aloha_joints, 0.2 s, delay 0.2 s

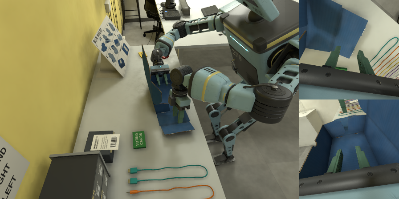R joints 96 40 -84 88 -36 40 -84, 543 -41 863, 2 94 -34, 100 -1 2, 34. L joints 128 39 -103 98 -95 91 -114, 544 244 896, 7 24 -97, -14 96 23, 44. Torso joints 373. Base. Camera 748 734 1527, -11 -70 -70, -98 18 -3
[2.241, 0.677, -1.806, 1.715, -1.653, 1.586, -1.985, 0.40, 1.668, 0.702, -1.472, 1.539, -0.632, 0.696, -1.464, 0.31, 0.373, 0.000, 0.000, 0.000]

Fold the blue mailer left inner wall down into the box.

[2.133, 0.999, -1.686, 1.768, -1.579, 1.272, -2.119, 0.00, 1.625, 0.687, -1.446, 1.500, -0.601, 0.724, -1.509, 0.32, 0.373, 0.000, 0.000, 0.000]
